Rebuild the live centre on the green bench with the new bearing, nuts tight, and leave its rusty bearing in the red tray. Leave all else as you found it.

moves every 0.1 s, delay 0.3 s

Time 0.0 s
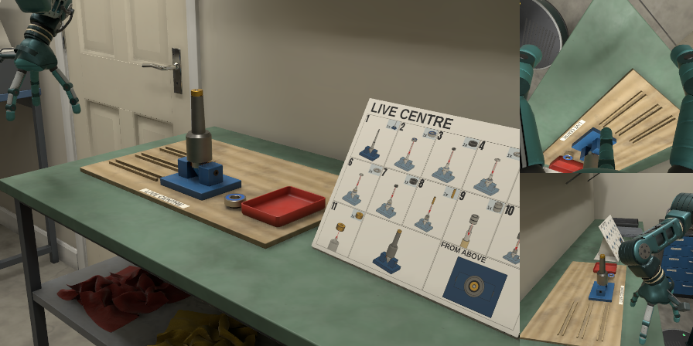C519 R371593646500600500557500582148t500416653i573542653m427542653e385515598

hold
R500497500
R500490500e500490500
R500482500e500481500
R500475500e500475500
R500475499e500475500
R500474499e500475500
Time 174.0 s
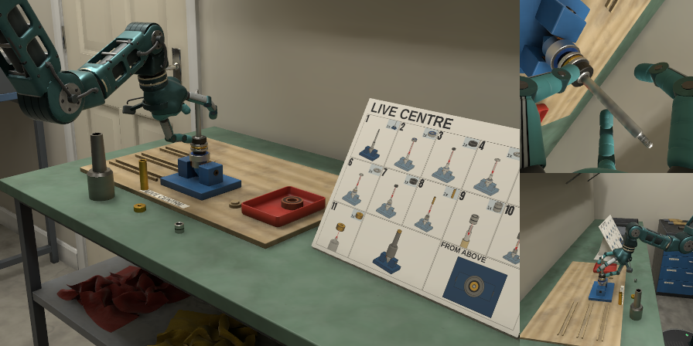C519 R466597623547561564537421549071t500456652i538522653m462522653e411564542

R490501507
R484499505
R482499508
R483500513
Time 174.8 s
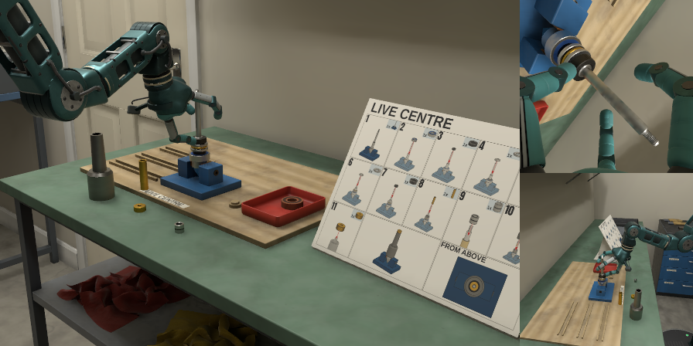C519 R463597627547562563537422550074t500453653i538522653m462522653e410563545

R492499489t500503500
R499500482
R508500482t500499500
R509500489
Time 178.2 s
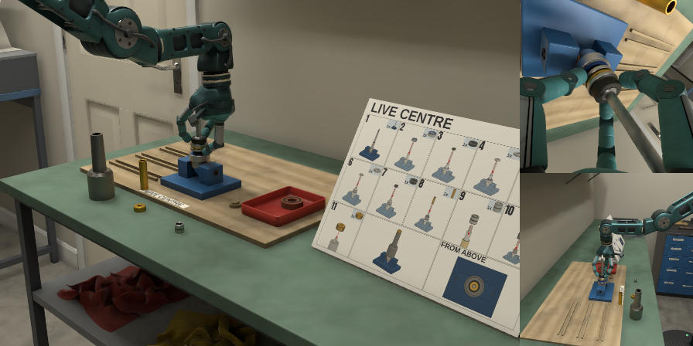C519 R465607625467584543449445567039t500466653i522513653m480512653e433539561

Rt500545470i451472447m548472446
Rt500542473i451472447
Rt500534478i451472445m548472445
Rt500532480i450472445
Ri450472445m548473445
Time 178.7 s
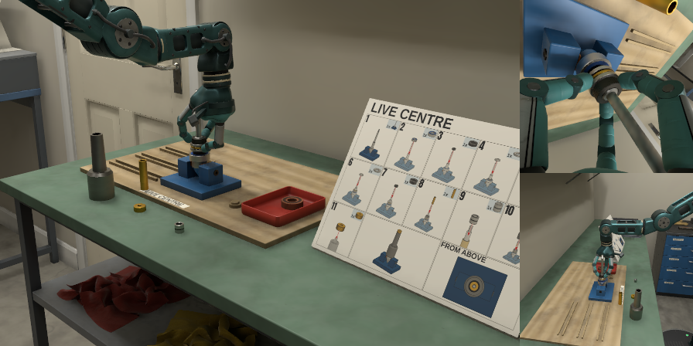C519 R465607624468585543449447567028t500477648i521512652m482511652e433539562

Ri450472445m548473445
Rt500532481i450473445m549473445
Ri450473445m549474445
Ri450473444m549474445
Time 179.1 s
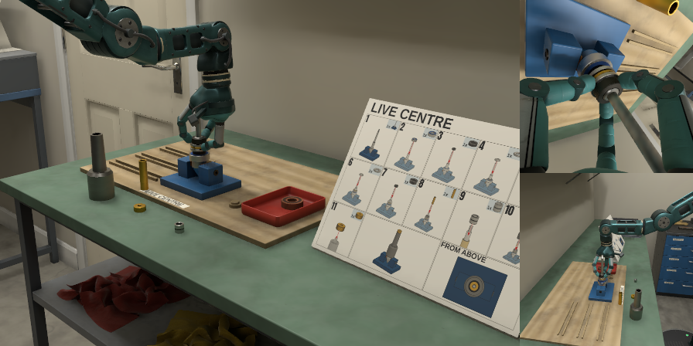C519 R465607624468585542449447568028t500477647i521512652m482511652e433539562

Ri449473444m549474444
Ri449473444m549474444
Ri449474443m549475444
Ri449474443m549475444
Rt500531482i449474443m549475444
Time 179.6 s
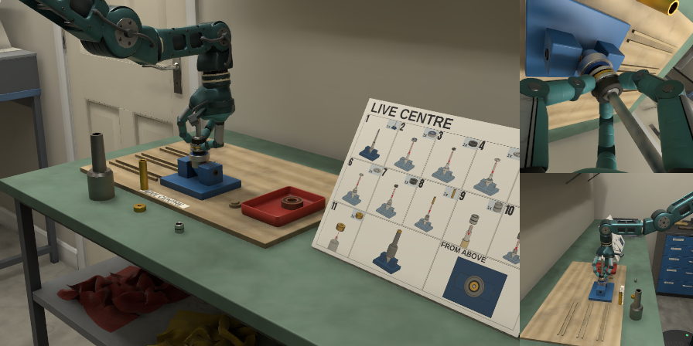C519 R465607624468585542448447568028t500477647i521512652m482511652e433539562

Ri449474443m550475444
R498499500502515501500i449474442m550475443
R497499499502536501500t500531483i449474442m550475443
R496499498502535501500t500530483i448474443m549476443
R496499499502518502500t500530484i448474444m548477445
Rt500529484i447473442m548477445
Ri447473442m547477445
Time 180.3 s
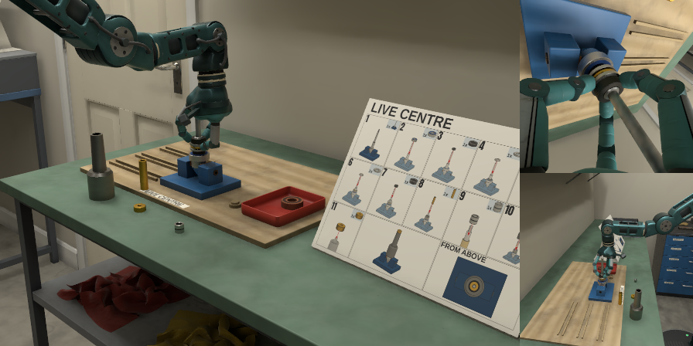C519 R465607625483585550471447580028t500478647i523513652m484509651e428546558

Rt500529485i446473442m547478445
Rt500528485i446473442m547478445
Ri446473442m547478446
Rt500528486i446473441m547479445
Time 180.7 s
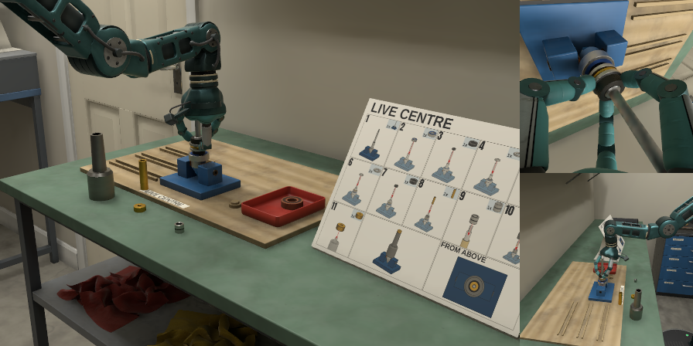C519 R465607624487585551477447582028t500478647i524514652m485509651e428547558

Rt500527486i446473441m547479445
Ri446473441m547479445
R496499500502513501500t500527487i446473441m548479445
R495499500502533501500i446473440m548479445
R494499499503535501500t500526487i446473441m547480446
R493500500503519502500i444472440m544482449
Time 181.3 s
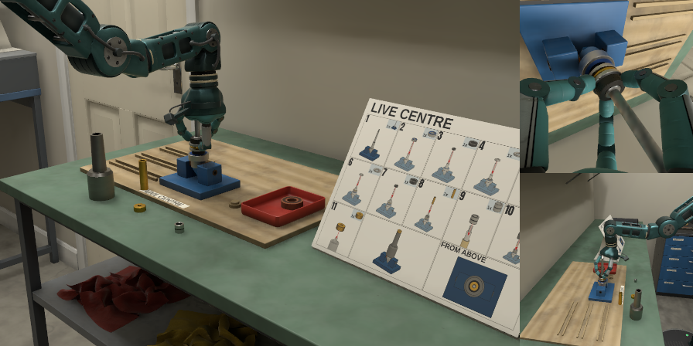C519 R465607625490585552483448583028t500478648i524514652m486508650e427547557

R493499500503505502500t501525487i443471440m542484453
Rt501524488i442471439m540487457
R489498501t500532478i442467444m533481462
hold
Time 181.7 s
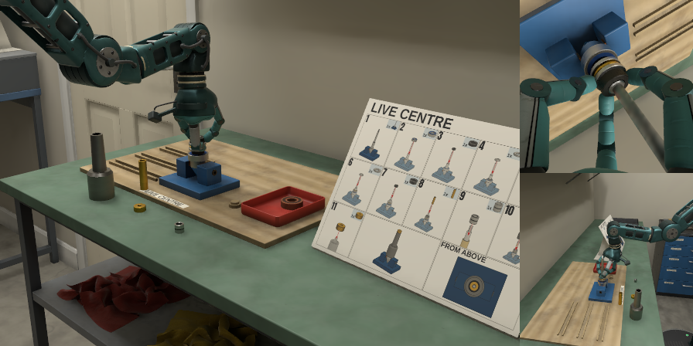C519 R467608624508585552510447584024t500480647i530517653m495503645e424550556

Rm530482464
Rt500522485m529483466
hold
R486498500501511502500
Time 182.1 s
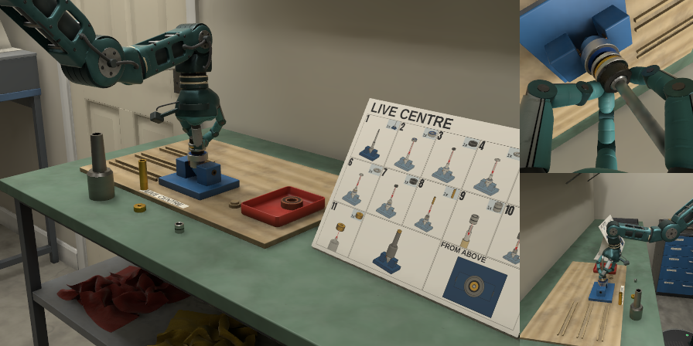C519 R468608625508584553511446584015t500489643i531518653m498501643e424551555

R484498501501531502500
R484497501501533501500
R483499499500518502500i449470447m526485469
Rt500525482i465480465m529484467
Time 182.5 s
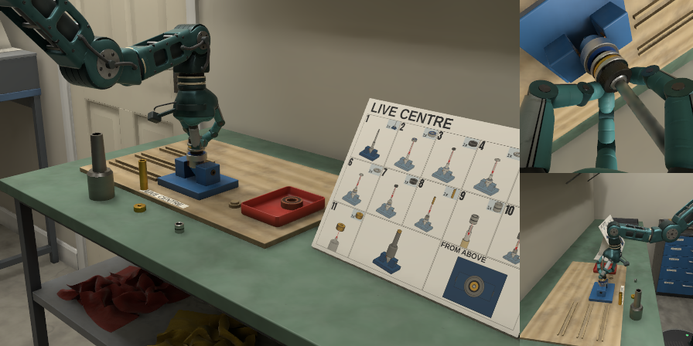C519 R468607625520584551527445579009t500489643i523513652m501500642e422552555

hold
Rt500487509i514508510m482510511
Rt500481508i520512509m474515510
Rt500477506i529517508m470517509
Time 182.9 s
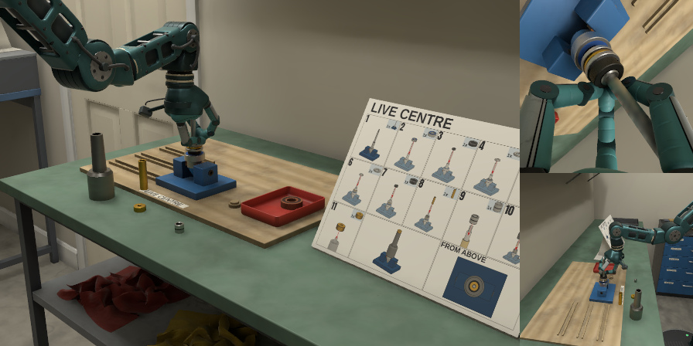C519 R467606624528583548541445573000t500490645i506503644m501499642e421552555

Rt500477505i530518506
R489508501t500476504
Rt500474506i502501500
Rt500472506i494497499
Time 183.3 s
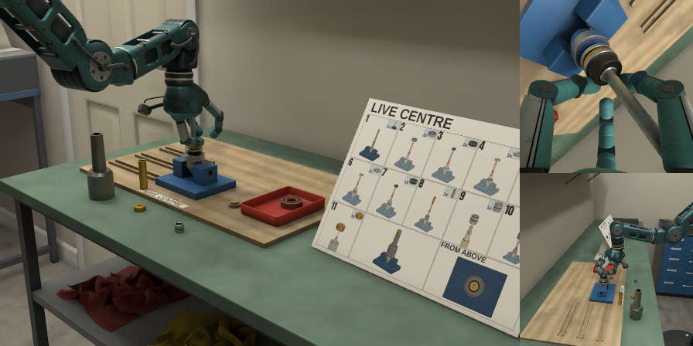C519 R467605624528583548540444573037t500483647i530517653m474515652e421552555

Rt500471506i492496499
Rt500470506
Rt500470507
Rt500471507
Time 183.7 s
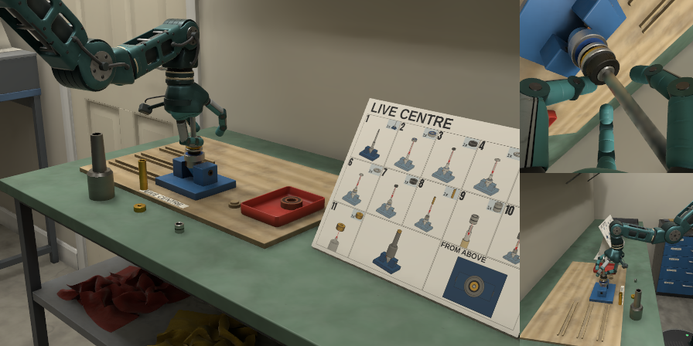C519 R467605625528583549540444573045t500478646i531518653m471517653e421552555

Rt500471507
Rt500470508
Rt500467507i501501500m498501500
R496509500t500465507i502501500
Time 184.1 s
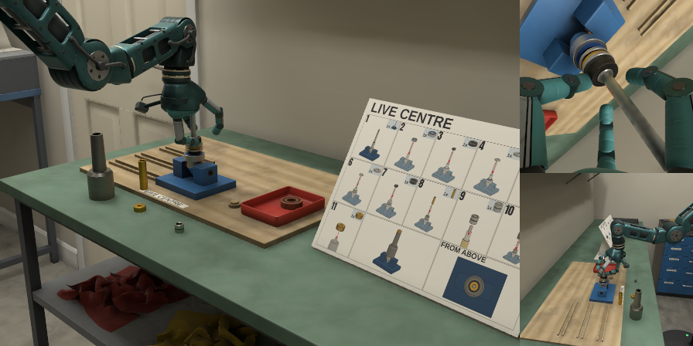C519 R465604624527583548540444573046t500473647i530517653m471517653e420552555

R499503499499501501500t500465506m498501500
R499501498499499501500t500465505
R497505496499496501500
R493508494499493501500t500474502
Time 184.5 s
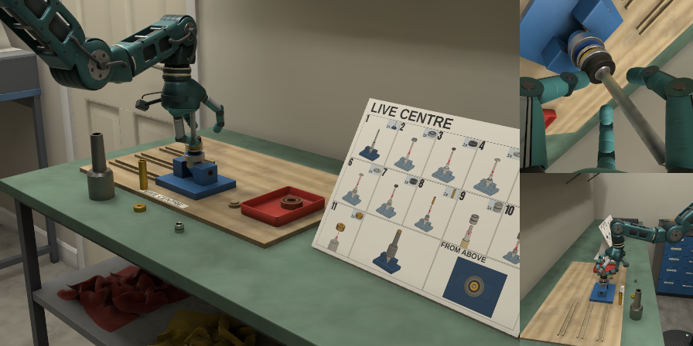C519 R466602625527583549540444573054t500466651i531518653m469518653e421552556

R492506495500490500500t500501500
R493500495500481500500t500521499
R494502494500469500500t500523498
R498504495500464500500t500515498
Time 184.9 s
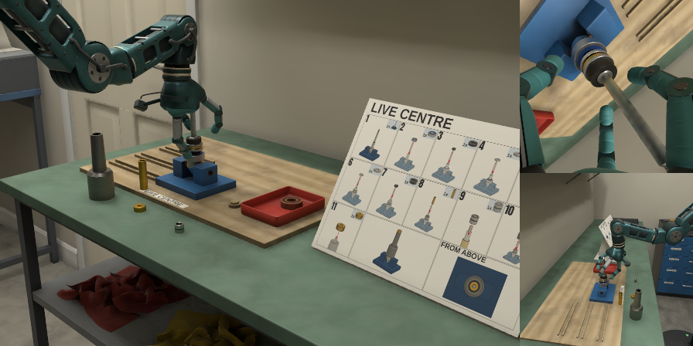C519 R463603624521584550534446577072t500439655i531518653m469518653e420554554

R502506497500467500500
R504504500500475500500
R503503501500481499500t500501500
R501501500500488499500
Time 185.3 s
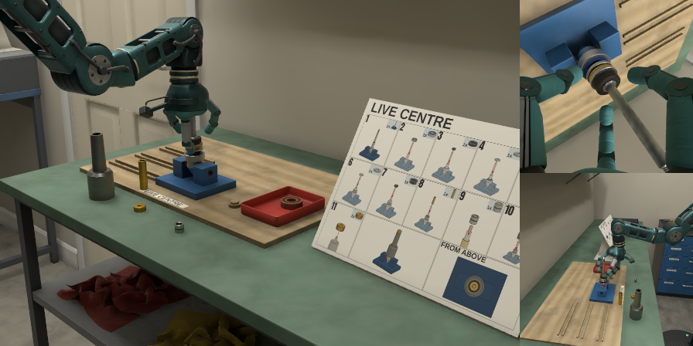C519 R462604622497584555497445584057t500462653i531518653m469518653e423553553

hold
R500500500
hold
Rt500501500i499499500m501499500
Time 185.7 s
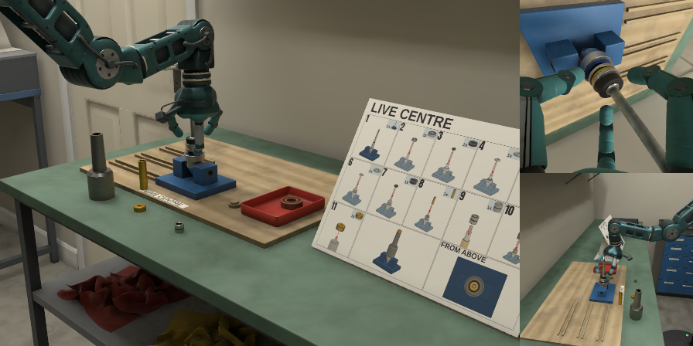C519 R462605622487584553481445582056t500463653i531518653m469518653e425551554

R499501502m502499499
R499503504t500515495i482490493m518489493
R498504506t500503500i498499500m502499500
R498504506t500512496i485491494m514492495
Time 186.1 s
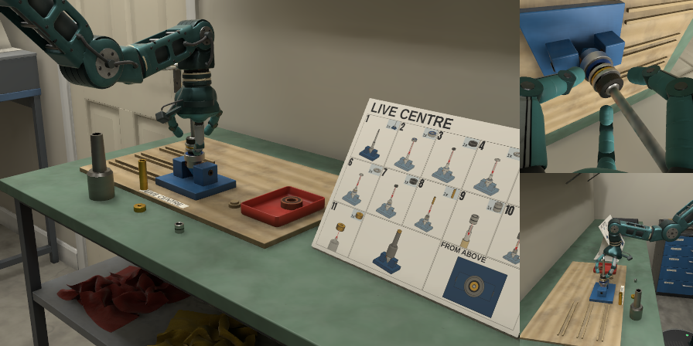C519 R462605622488584553481445582055t500464653i531518653m469518653e425551554

R499504504t500495502i507504503m493504503
hold
Rt500494503i509505503m492505503
Rt500496502i504502501m496502501
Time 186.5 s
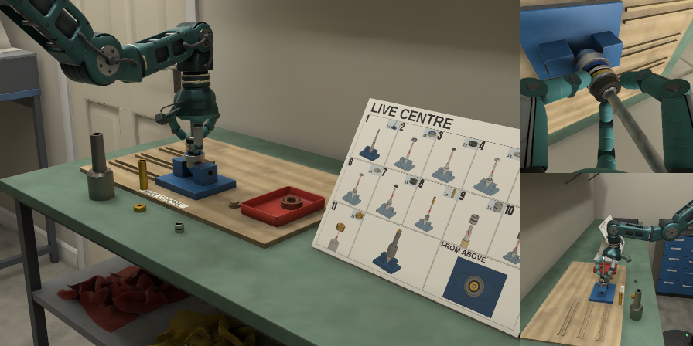C519 R462607624488584553481446582035t500472650i521512650m478512650e425550556

hold
Ri499500500
Rt500502500i497498500m503498500
Rt500502499i495497500m505497500
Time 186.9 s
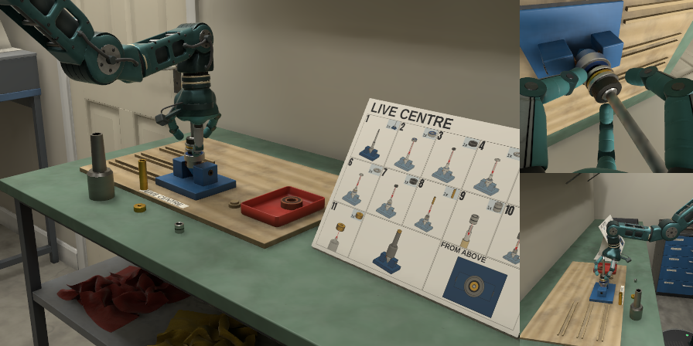C519 R462607625488584553481445582051t500465653i529517653m471517653e425550556

Rt500502499i495497500
Rt500502499i495497500m505497500
Ri495497500m505497500
Rt500501500i495497500m505497500
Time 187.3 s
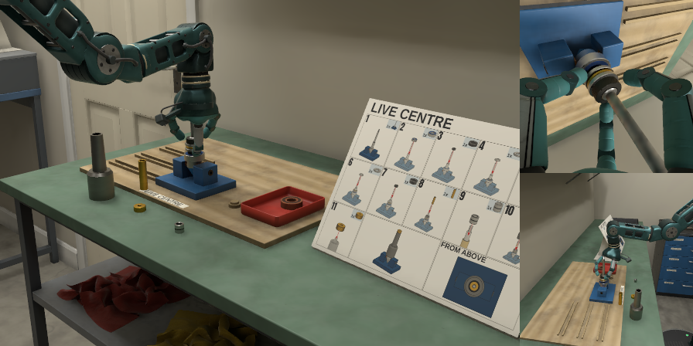C519 R462607624488584553481445582044t500466653i525514653m475514653e425550556

Ri495497500m505497500
Ri498499499m501499499
Rt500515495i483490491m517490491
Rt500532485i464479473m535480473
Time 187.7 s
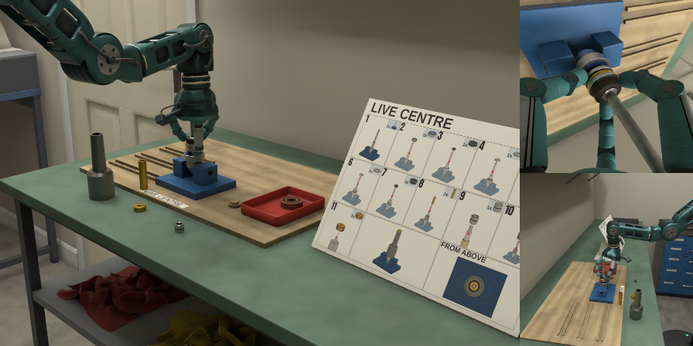C519 R462607625488584553481445582038t500466653i521512653m479512653e425550556

Rt500544472i452472451m547473451
R500499500500500500500t500544471i452472447m549472446
Rt500538475i452472446m549472444
Rt500536476m549472444
Rt500536477i452473446m549472444
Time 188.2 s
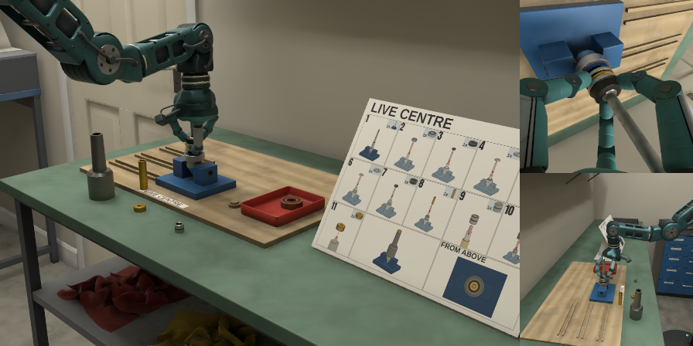C519 R461608624488584552481446582029t500475649i518511652m480511652e425549556

hold
Ri452473446
Ri452473446m549472444
Ri452474446
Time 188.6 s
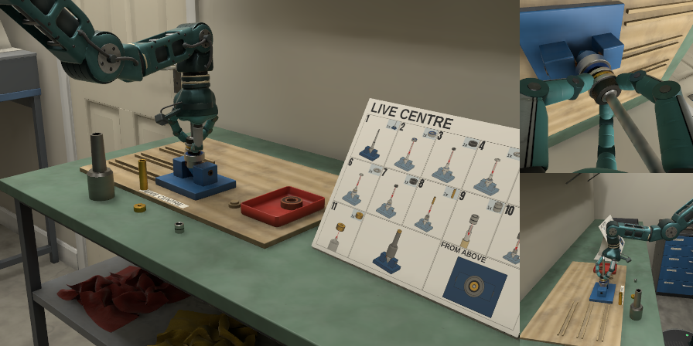C519 R461608624488585552481447582029t500475649i518511652m481511652e425549556

Ri452474446m549472444
Ri452474446m550473444
Ri452474446m550473444
Ri452474446m550473444
Rt500536478i451474446m550473444
Ri451475446m550473444
Ri451475446m550473444
Ri451475446m550473444
Ri451475445m550473443
Ri451475445m550473443
Ri451475445m550473443
Rt500536479i451475445m550473443
Ri451475445m550473443
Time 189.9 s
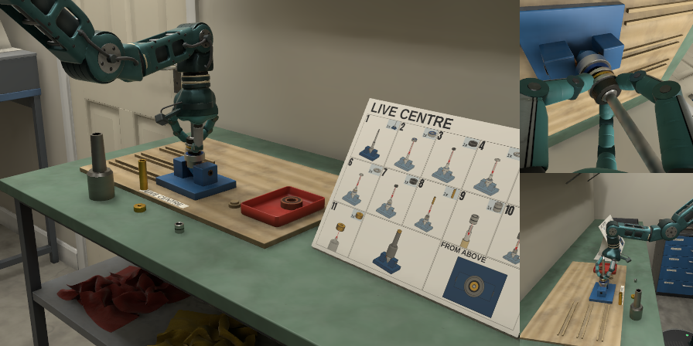C519 R461608625488585552481447583029t500475649i518511652m481511652e425549556

Rt500535479i451475445m550473442
Ri451475445m550473442
Ri451475444m550473441
Ri451476444m550474441
Rt500535480i451476444m550474441
Ri450476444m550474441
Ri450476444m551474441
Ri450476444m551474441
Rt500534480i450476443m551474440
Rt500534481i450476444m551474440
Ri450476443m551474440
Ri450476443m551474439
Ri450476443m551474439
Ri450476443m551474439
Rt500533482i450476443m551474439
Ri450476443m551474439
Ri450476442m551474438
Ri450476442m551474438
Ri450476442m551474438
Rt500533483i450476442m551474438
Rt500532483i450476442m551474438
Ri450476442m551474437
Ri450477442m551474437
Ri450477442m551474437
Ri450477441m551474437
Ri450477441m551474437
Rt500532484i450477442m551474437
Ri450477441m551474437
R500499499502502500500t500531484i450477441m551474437
R499499500502519500500i450477441m551474437
R497499499503537500500i449477441m551474437
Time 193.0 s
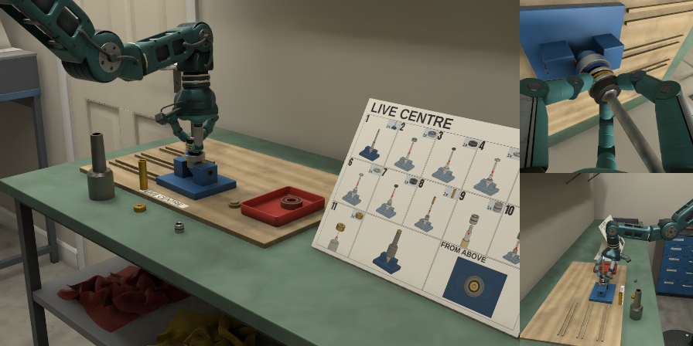C519 R462607625488585551481447583029t500475649i518511652m481511651e425549557

R497499499503533500500i449477442m551474436
Rt500530485i449477443m551475438
Ri449477443m551475440
Rt500528486i449478443m551475440
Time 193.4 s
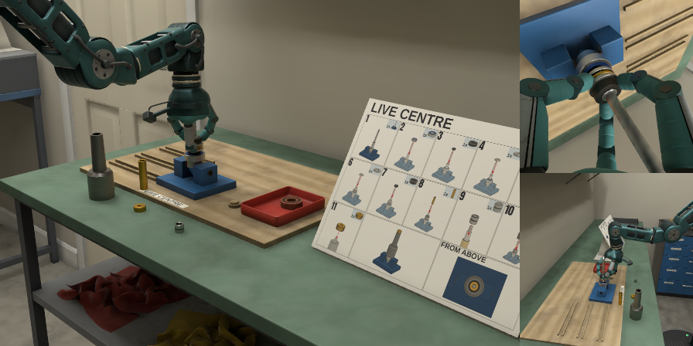C519 R461608624507585552510447585029t500476649i519511652m480511652e421552555

Ri449478443m551475439
Ri449478443m551475438
Ri449478443m551475439
Rt500528487i449478443m551475440
Ri449478443m551475440
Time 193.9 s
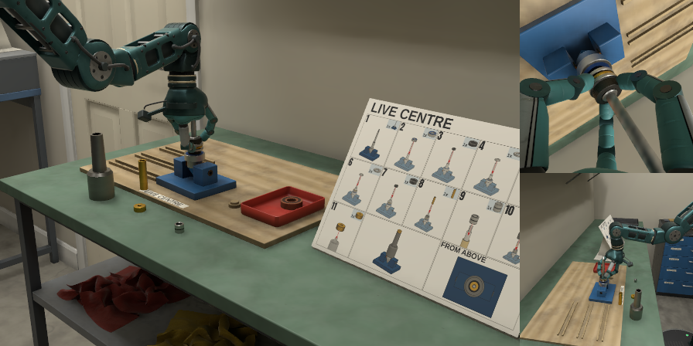C519 R461607624508585552512448584029t500476649i519511652m480511652e421552555

R500499500503502500500t500527487i449478443m551475439
R499499501503515500500i449478443m551475439
R498499502503535500500i449478443m551475439
R497499501503536500500i449478443m551475439
R499499501503521500500i448477440m552475438
R500500500i449477439m551475437
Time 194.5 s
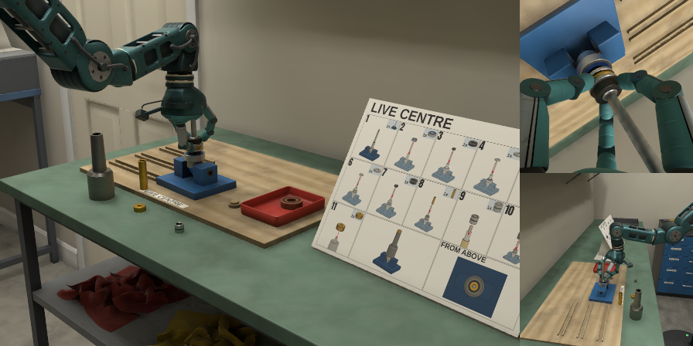C519 R461607625519585549529448580029t500476650i519511652m481511652e419553555

Ri449477440m551476438
Ri449478441m551476438
Ri449478441m551476438
Ri449478442m551476438
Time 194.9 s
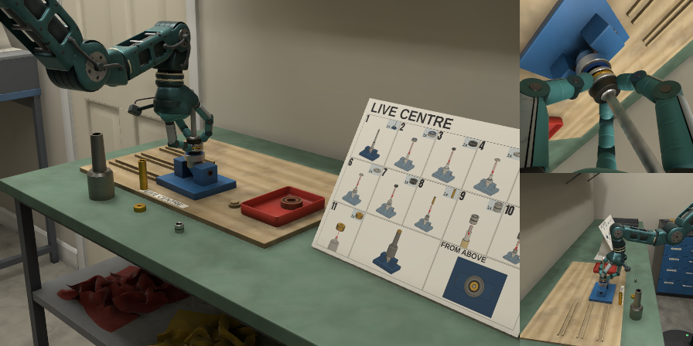C519 R461607625526586544542449575029t500475650i518510651m481511652e419553556

Ri449478442m551476438
Ri449478441m551476438
Rt499528486i449478441m551476437
Rt499528486i449478441m551476437
R500500499504506499500i449478442m551476438
R499500500504523498500i449478442m551476438
R498500501504539498500i449478442m551476438
R498500501504533498500t499529486i450478443m551477440
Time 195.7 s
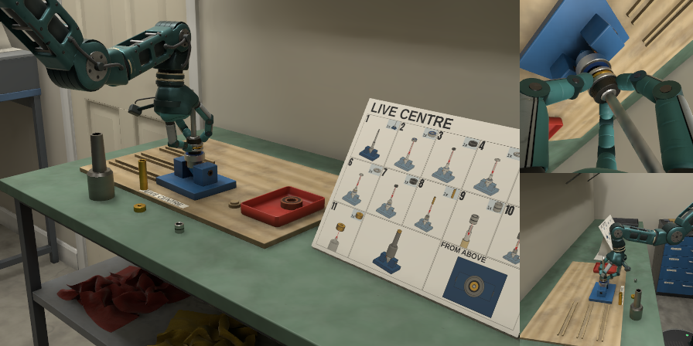C519 R461607625526586544543449575029t500475650i518510651m481511652e419553556

R500500499t499528487i451479447m553475438
Rt499526488i451480448m554475437
Rt499525488i452480447m555474437
Rt499525488i452480447m555474436
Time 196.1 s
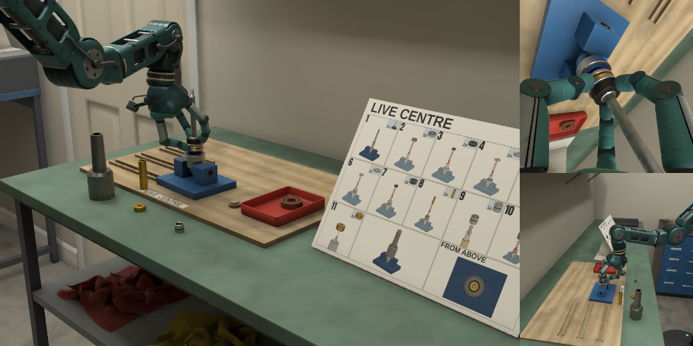C519 R460607625542585532566448554028t500477649i516509649m477513653e416552558

Rt499525488i452481449m555474436
Rt499525488i452481449m555474436
Rt499525488i452480449m555474436
Rt499525488i452480449m555474436
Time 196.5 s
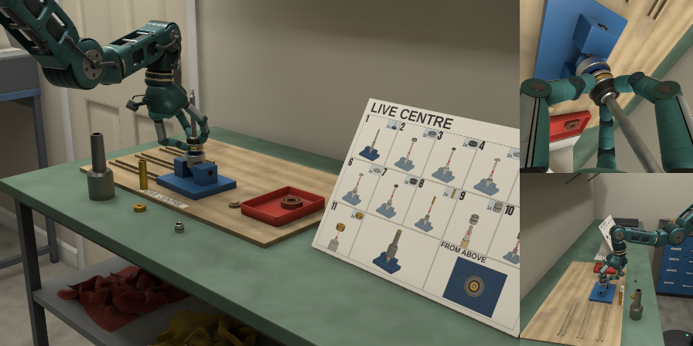C519 R460607625541585532567448553028t500477649i515509649m477514653e416552558

Rt499525488i452481449m555474436
Rt499525487i452481449m555474435
Rt499525487i452481449m555474435
Rt499525487i452481450m555474435
Rt499525487i452481450m555474435
Rt499525488i452481451m555474435
Rt499525488i452481451m555474435
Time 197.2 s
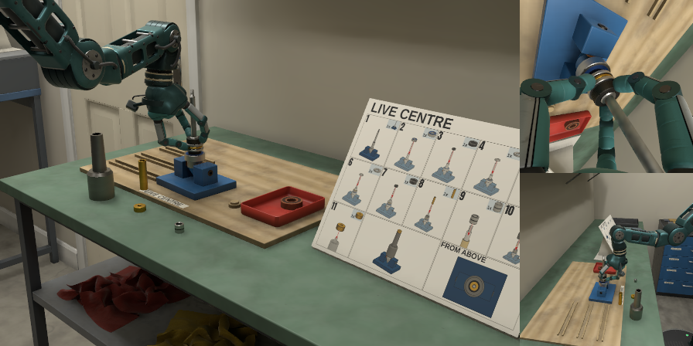C519 R460607625542585533567447553028t500477649i515509649m476514653e416552558

Rt499525487i452481451m555474435
Rt499525487i452481451m555473435
Rt499525488i452481452m555473435
Rt499525488i452481452m555473435
Rt499525487i452482452m555473435
Rt499525487i452482452m555473435
Rt499525487i452482452m555473435
Rt499525487i453482453m555473435
Rt499526487i453482453m555473435
Rt499526487i453482453m555473435
Rt499526487i453482454m555473435
Rt499526487i453482454m555473435
Rt499526487i453482454m555473435
Rt498526487i453482454m555473435
Rt498526487i453482454m555473435
Rt498526487i453482455m555473435
Rt498526487i453482455m555473435
Rt498526487i453482455m555473435
Rt498526487i453482455m555473435
Rt498526486i453482455m554473434
Rt498526486i453482455m554473434
Rt498526486i453482455m554473434
Rt498526487i453482456m554473435
Rt498526487i453482456m554473435
Rt498526487i453482456m554473435
Rt498526486i453482456m554473435
Rt499519491i462485470m548477458
Rt500506498i487496494m517492492
Rt500499500i500500501m499500500
R504500497501502499500t500499500i501500500m499501500
Rt500499500i501500500m499501500
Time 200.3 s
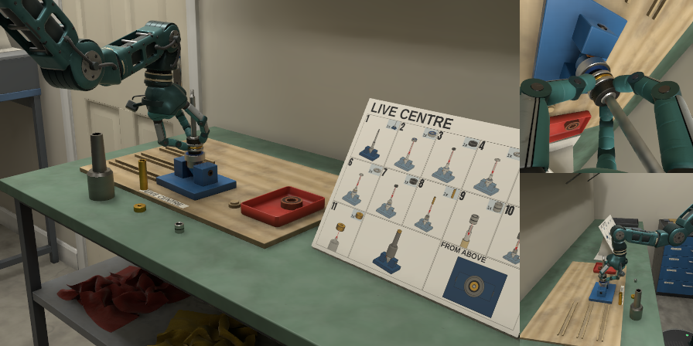C519 R460607625542585533567447552029t500477649i515509650m476514653e416553558

Rt500499500i500500499m498501500
Rt500495501i504502500m496502500
Rt500492502i508505500
Rt500490502i510506500
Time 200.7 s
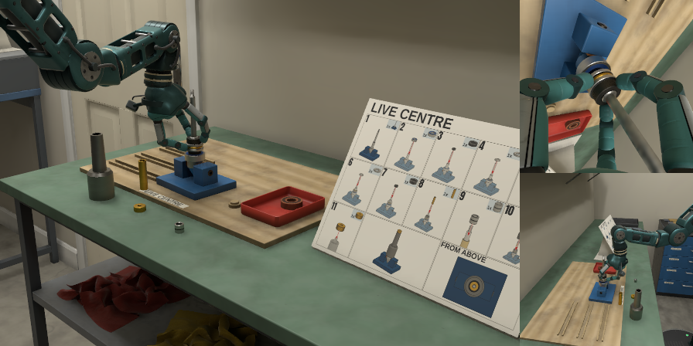C519 R460607625542584533567446551035t500474650i520511651m474515653e416553557

Rt500491502i507504501
R498500499t500497501i503502501
R494498496t500502500
R490497493500501500500t500505500
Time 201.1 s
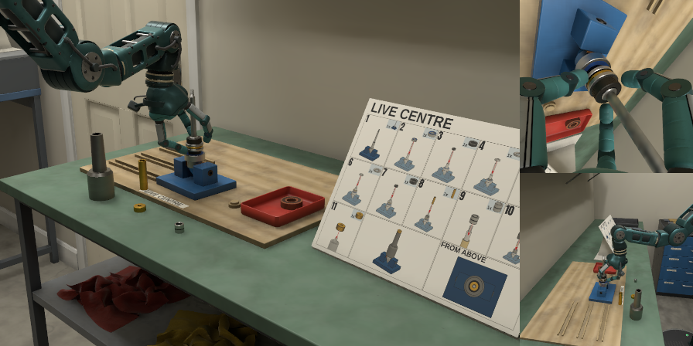C519 R461607625543584533567446551051t500465652i528516651m471517653e416553557

R487497492499505500500
R485497494499510501500
R479498500499520503500
R472498506498530505500
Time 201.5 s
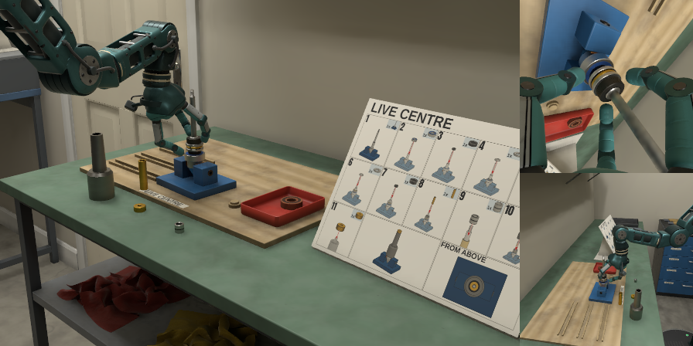C519 R458607623543584532568446550051t500466652i530517652m471517653e414556555

R466498515497536508500
R463499518497536511500
R468499511498529518500
R476501499500520524500
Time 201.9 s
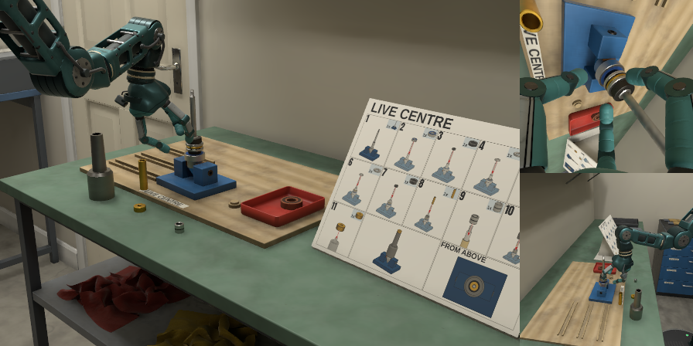C519 R449606623547587515583450526051t500467652i529517652m471517653e410553560

R484507487501510527500
R489514481502503526500
R495517484502500520500
R498514493501499512500
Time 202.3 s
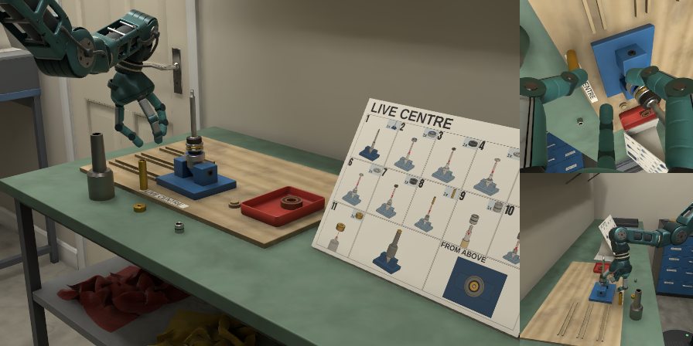C519 R435607625520598498598480493051t500467652i529517652m471517653e414548564

R499507499500499505500
R499503500500500502500
hold
hold
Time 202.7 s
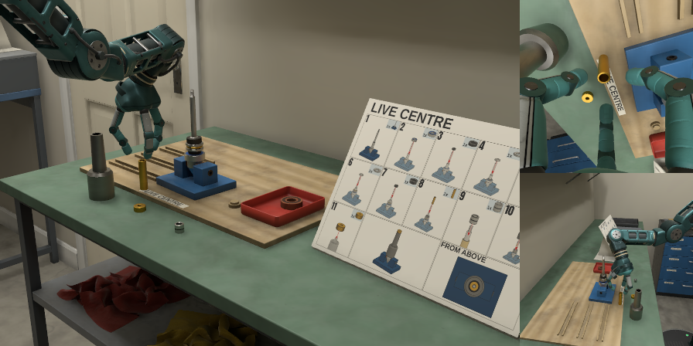C519 R433612621501600500600499494051t500467652i529517652m471517653e418548562

hold
Rm502499499
R500505500t500505500i495497500m506497499
R499512500i491495500
